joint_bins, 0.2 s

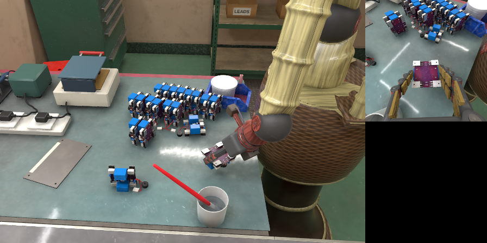R joints -59 13 47 105 -49 42 -21, 336 234 71, 32 -46 -83, -81 -58 0, 73. Torso joints 244. Camera 407 876 722, 5 -77 -64, -100 -6 0

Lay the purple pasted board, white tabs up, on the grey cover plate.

133 126 129 129 112 124 122 133 128
